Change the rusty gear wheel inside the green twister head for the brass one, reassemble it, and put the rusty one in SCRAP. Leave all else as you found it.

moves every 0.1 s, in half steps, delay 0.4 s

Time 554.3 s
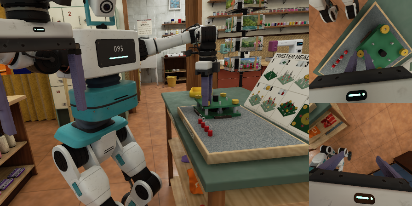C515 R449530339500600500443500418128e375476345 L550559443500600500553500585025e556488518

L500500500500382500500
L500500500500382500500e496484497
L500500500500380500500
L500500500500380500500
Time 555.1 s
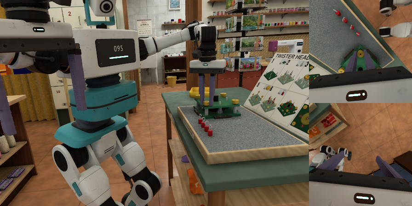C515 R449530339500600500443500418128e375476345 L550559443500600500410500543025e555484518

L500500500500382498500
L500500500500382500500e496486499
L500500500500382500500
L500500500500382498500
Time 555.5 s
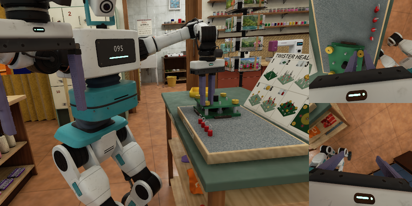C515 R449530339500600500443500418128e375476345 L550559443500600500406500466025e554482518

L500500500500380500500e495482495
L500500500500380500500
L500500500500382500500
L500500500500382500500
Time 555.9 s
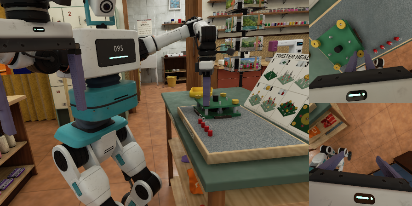C515 R449530339500600500443500418128e375476345 L550559443500600500479500402025e553479517

L500500500500380500500e493480493
L500500500500408500500
L500500500500456500500
hold
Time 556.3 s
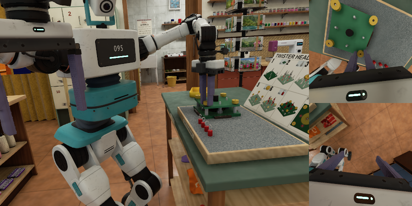C515 R449530339500600500443500418128e375476345 L550559443500600500563500423025e552476517

hold
L500500500500500500517
hold
hold
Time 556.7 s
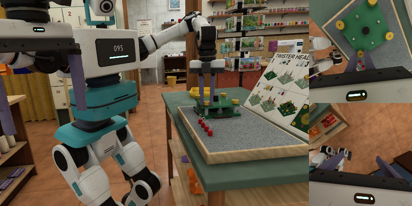C515 R449530339500600500443500418128e375476345 L550559443500600500594500466025e551473516

hold
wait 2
L500500500500508500500
L500500500500550500500
L500500500500594500500
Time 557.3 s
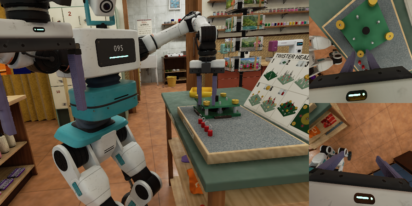C515 R449530339500600500443500418128e375476345 L550559443500600500594500466042e551473516

L502500500500614500500
L500500500500618500500e504512501
L500500500500620500500
L500500500500620500500
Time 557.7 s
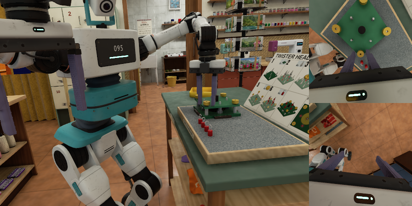C515 R449530339500600500443500418128e375476345 L550559443500600500582500443042e552474516

L500502500500618500500
L500500500500618500500e502510500
L500500500500618500500
L500500500500618500500
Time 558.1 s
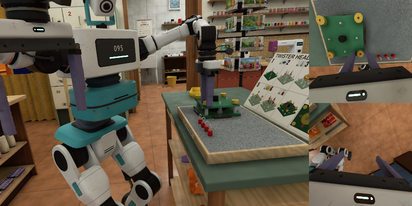C515 R449530339500600500443500418128e375476345 L550559443500600500506500400042e553477517

L500500500500620500500
L500500500500620500500e502506500
L500500500500618500500
L500500500500618500500
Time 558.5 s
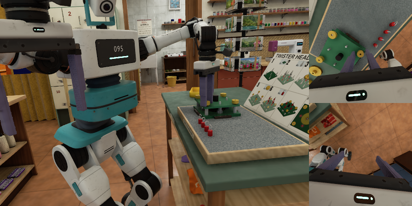C515 R449530339500600500443500418128e375476345 L550559443500600500434500425042e554480517

L500500500500618500500
L500500500500618502500e502508500
L500500500500620500500
L500500500500620500500
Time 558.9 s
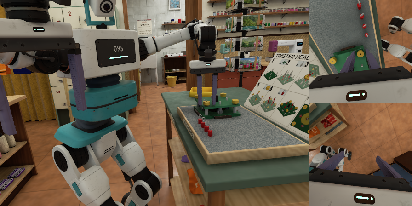C515 R449530339500600500443500418128e375476345 L550559443500600500401500516042e554483518

L500502502502618500500
L500500500500618500500e501504496
L500500500500618500500
L500500500500610500460
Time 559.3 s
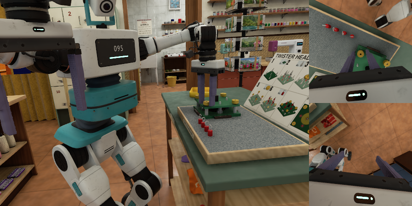C515 R449530339500600500443500418128e375476345 L550559443500600500442500581042e555485518

L500500500500568500460
L500500500500524500460
L500500500
L500500500502500500474
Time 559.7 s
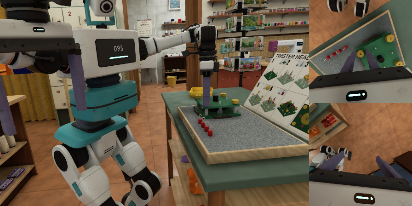C515 R449530339500600500443500418128e375476345 L550559443500600500537500593042e555487518

hold
L500500500500492500500
L500500500500450500500
L500500500500406500500e498488500
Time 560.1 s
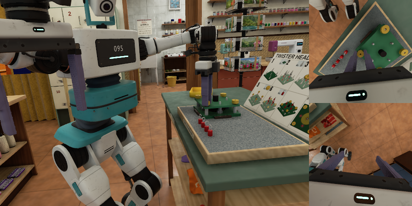C515 R449530339500600500443500418128e375476345 L550559443500600500555500583026e556488518

L500500500500386498500
L500500500500382498500
L500498500500380500500e498490502
L500498500500380500500
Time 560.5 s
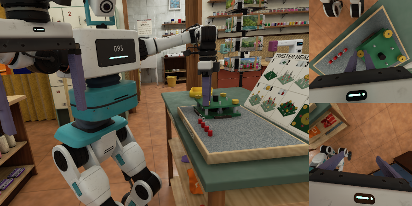C515 R449530339500600500443500418128e375476345 L550559443500600500532500595026e556488518

L500498500500382500500
L500498500500382500500e496486499
L500498500500380500500
L500498500500380500500
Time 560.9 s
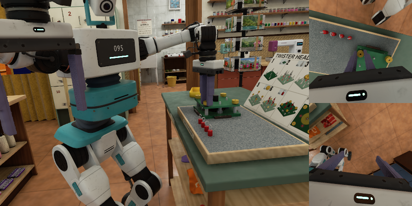C515 R449530339500600500443500418128e375476345 L550559443500600500446500584026e555486518

L500498500500382500500e496484497
L500498500500382500500
L500496500500382498500
L500496500500380498500
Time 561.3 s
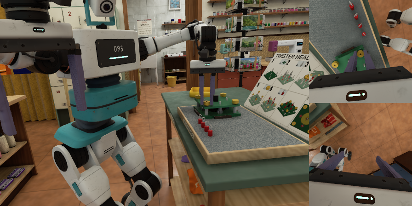C515 R449530339500600500443500418128e375476345 L550559443500600500401500510026e555484518

L500496500500380500500e494482497
L500496500500382500500
L500496500500382498500
L500496500500382500500
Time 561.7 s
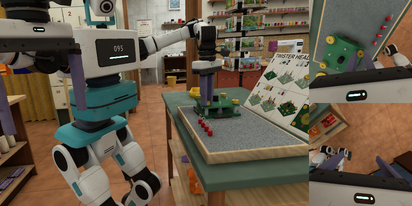C515 R449530339500600500443500418128e375476345 L550559443500600500430500429026e554481518

L500496500500380500500e494482497
L500496500500380500500
L500494500500382500500
L500494500502390500500e493478495
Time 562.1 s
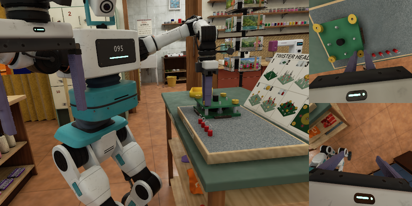C515 R449530339500600500443500418128e375476345 L550559443500600500512500401026e553478517

L500500500502430500500
hold
hold
hold
